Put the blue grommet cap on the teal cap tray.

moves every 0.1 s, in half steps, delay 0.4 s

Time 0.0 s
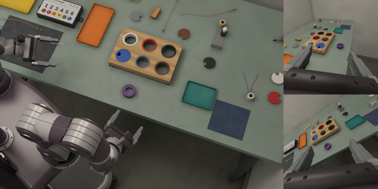C567 R484849369536547581581528448094e458753323 L408861447596526500494522403094e347782469

hold
B504500497
B515499488
R502500501 L502500501 B530498475
B543497465
B552496457
B558495453
L503498497 B559495452
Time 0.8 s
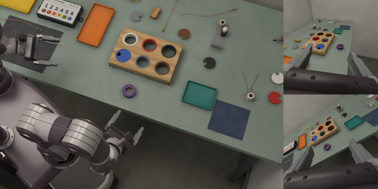C567 R486848368538546580579528446094e459753324 L411861448597526498492522403094e351782471

B555496455
B546496461
B535497471
B520499483
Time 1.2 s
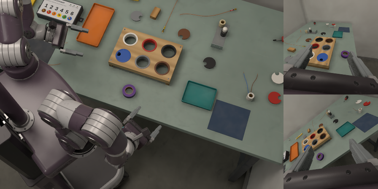C567 R505849371548547574572528436094e471753329 L441862460595526485479522405094e380782488

hold
hold
hold
hold
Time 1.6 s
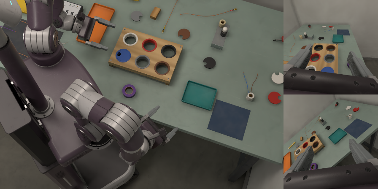C567 R520849371555547569565528429094e482753332 L466862465593527475469522407094e410782501

hold
hold
hold
hold
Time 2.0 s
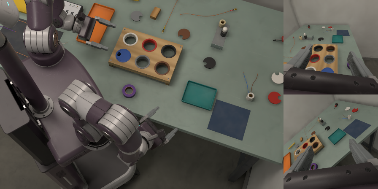C567 R519848370555547569565528429094e482753332 L464861465593526475469522407094e412782502

R497498497
hold
L500500500500500500460
L499504504499500507460
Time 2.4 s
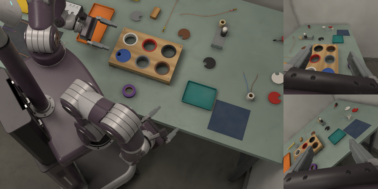C567 R520849370555547569565528429094e483753333 L466861465593526475469522407094e413782502

L496508510500500516460
L490518518499500526460
L485528524499500531467
L483540525499500534500
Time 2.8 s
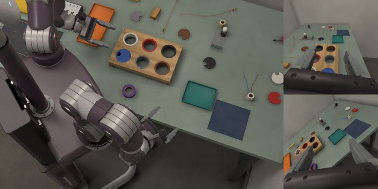C567 R520849370555547569565528429094e483753333 L465861465593527475469521407058e413782502

L483548525499500534500
L485560524499500534500
L489568522501498535500
L495580517504496535500
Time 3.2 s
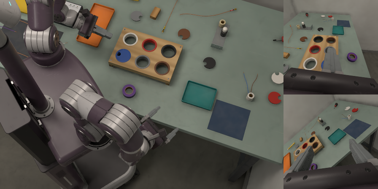C567 R520849370555547569565528429094e483753333 L463866469586543475466514407000e414776500

L504586514504496535500
L509578508503498530500
L510562504503498521500
L506536500502498513500
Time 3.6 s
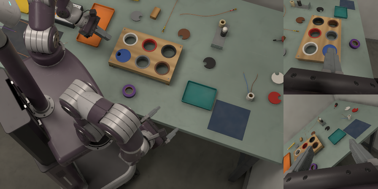C567 R520849370555547569565528429094e483753333 L460880474574563475464505407000e418775500

L501512498
hold
hold
hold
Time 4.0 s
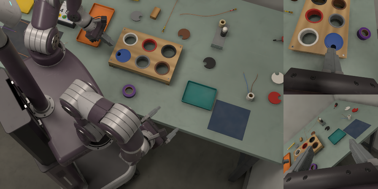C567 R520849370555547569565528429094e483753333 L462895476561576477465500406000e429783500

hold
hold
hold
L512506489
L525516477
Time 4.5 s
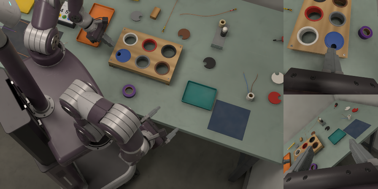C567 R520849370555547569565528429094e483753333 L462896476560577477465500406000e431784500

L532522472
L530524475503502500500
L521522482
L514518491
hold
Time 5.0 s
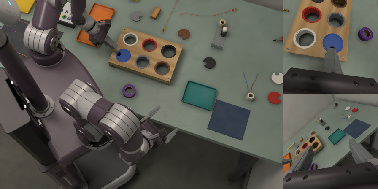C567 R520849370555547569565528429094e483753333 L466898473560577477465499406000e435786499

hold
L498498499
hold
hold
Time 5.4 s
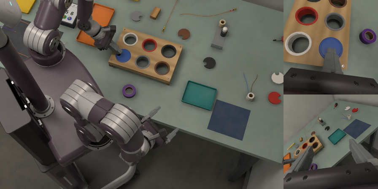C567 R520849370555547569565528429094e483753333 L470903470560577478464500407000e442791496

L500504500
L498510499
L498516499497500500500
L498520499
L498522499
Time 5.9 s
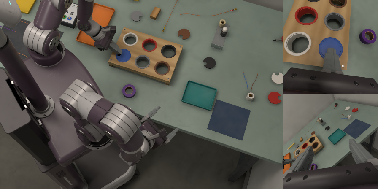C567 R520849370555547569565528429094e483753333 L470903470560577478465501406000e442791496

L498526499
L500526500
L500520500
L500506500
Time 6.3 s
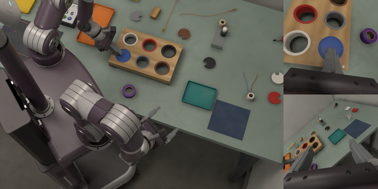C567 R520849370555547569565528429094e483753333 L470905470561576477464500407000e442794497

L500490500
L500472500
L500454500502500501500
L500436497
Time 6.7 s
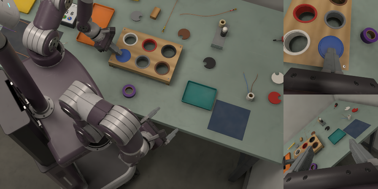C567 R519849369555547569565528429094e483753332 L470906470561575477464500407000e441795497

L500424497
L498426499
L498440499
L500464500
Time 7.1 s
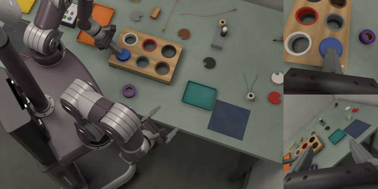C567 R520849370555547569565528429094e483753333 L470901470560577477465500406000e442789496

hold
hold
hold
hold
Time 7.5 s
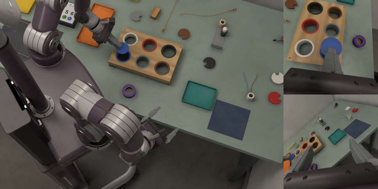C567 R520849370555547569565528429094e483753333 L470886470560577478465500406000e440774492

B501499500
B504495500
B510487500
B518478500
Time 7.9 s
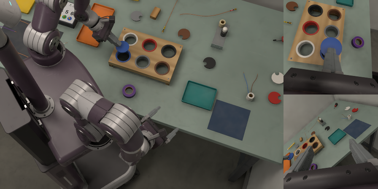C567 R520849370555547569565528429094e483753333 L470885470560577477465500406000e440773491

B525469499
B531461499
B536455499
B540451499
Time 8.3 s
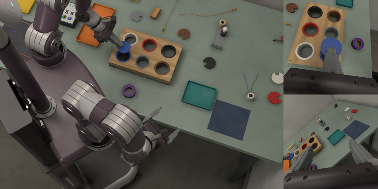C567 R522848369556547569565528429094e486753332 L473885469560576477465500406000e443773490

B542449499
B542448499
B541448499
B539451499
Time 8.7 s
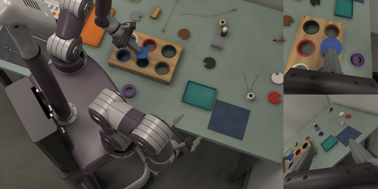C567 R544849361556547569564528429094e504753325 L495885461560577477464500407000e462773484

B536456499
B531463499
B524471500
B517479500
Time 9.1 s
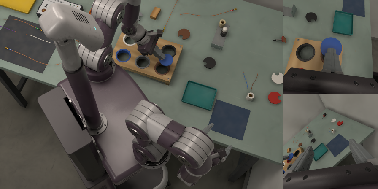C567 R571849352556547569564528429094e530753316 L522885452560577477464500407000e488773475

B509488500
hold
hold
hold
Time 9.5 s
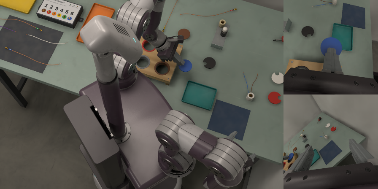C567 R589849345555547569564528429094e550753309 L541885446559577477464500407000e508773468

hold
hold
hold
hold
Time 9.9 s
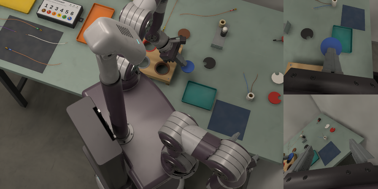C567 R590849344556547568564528429094e553753307 L542885445560577477464500407000e511773467

hold
hold
L510492482
L524486463
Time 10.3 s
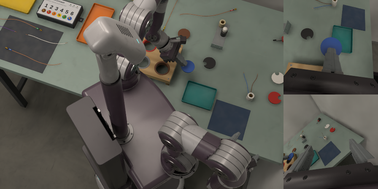C567 R591849345556547568564528429094e553753307 L542885445560577477464500407000e512773467

L539492444
L546502432
L546524432
L539544441501498498500
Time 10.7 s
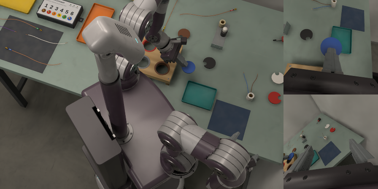C567 R590849345556547568564528428094e553753307 L544884443560577477464500407000e513772465

L527564457
L518576470
L507572482
L501556493
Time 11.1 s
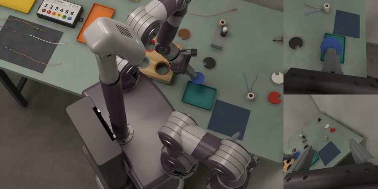C567 R591849344556547568564528428094e553753307 L553887430559577477464500407000e527774454

L496532499
L497510500
hold
hold
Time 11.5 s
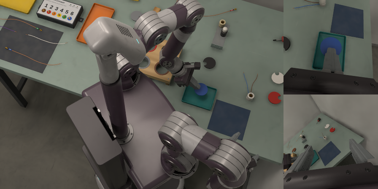C567 R591849345556547568564528428094e553753307 L557902424560577477464500407000e537790448

L498516499
L500534497
L500538497
L498532499
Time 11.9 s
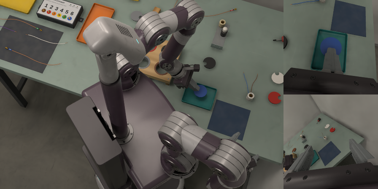C567 R591849344556547568564528429094e553753307 L557904424560577477465500406000e538794448

L497526497
L496520499500500503500
L498510499505500515500
L500504500512500529500
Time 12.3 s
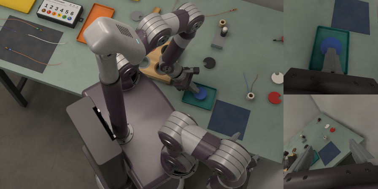C567 R591849344556547568564528429094e553753307 L558911424560577477465500406000e539800448

L501504498515500537500
L498504499514500539500
L500504500514500539500
L500504500517500539500
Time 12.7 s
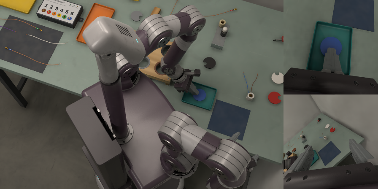C567 R591849345556547568564528429094e553753307 L558914424555581479465500406000e540803446

L500506500517500539500
L498504499514500536500
L498492499507500522500
L497476500
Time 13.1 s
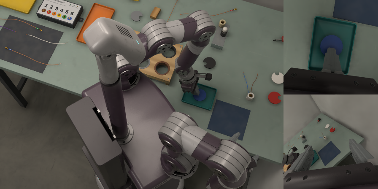C567 R591849344556547568564528429094e553753307 L558915423530595488465500407000e547793435

L493454502498500493500
L488444505496500486500
L489460504496500489500
hold
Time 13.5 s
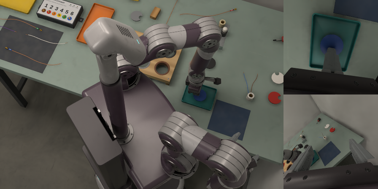C567 R591849344556547568564528429094e553753307 L558914423510599496465500406000e551788425

hold
hold
L499498502
hold
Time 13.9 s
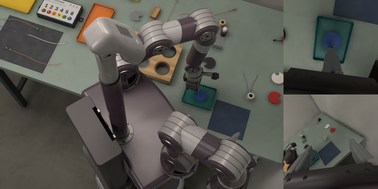C567 R591849344556547569564528429094e553753307 L556905424517598494465500406000e547780427

hold
L497498503
L497498503
hold
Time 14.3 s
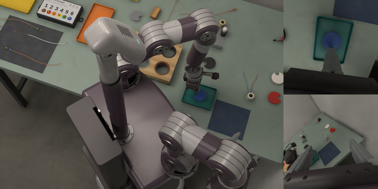C567 R591849344556547568564528429094e553753307 L556905424516598494464500407000e547780427

hold
L494462500495500488540
L489426504490500475540
L479408508488500468540
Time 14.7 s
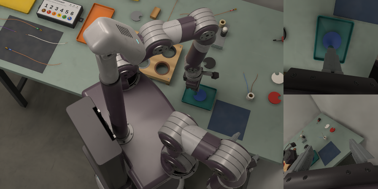C567 R591849344556547568564528429094e553753307 L556905424517598494465500407000e547779428

L471412512486500467540
L468428512487500470540
L470450511490500475518
L481474507493500486500
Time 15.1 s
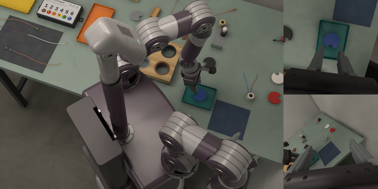C567 R591849344556547569564528429094e553753307 L555895425528596490465500406046e543773431

hold
L498498499
hold
hold
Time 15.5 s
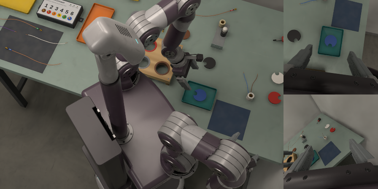C567 R591849345556547569564528429094e553753307 L549882427546587483465501406093e531764441

hold
hold
hold
hold
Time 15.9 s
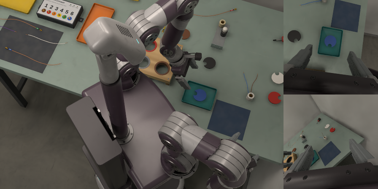C567 R591849344556547568564528429094e553753307 L549881427546587483465500406093e530763443

hold
hold
hold
hold
hold
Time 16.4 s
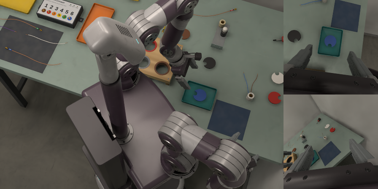C567 R591849344556547568564528429094e553753307 L549881427546587483465500406093e530763443

hold
hold
hold
hold
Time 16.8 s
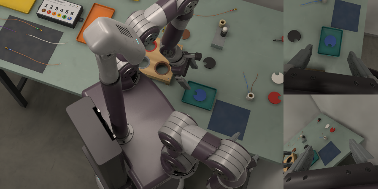C567 R591849344556547568564528429094e553753307 L549881427546587483465500406093e530763443

done
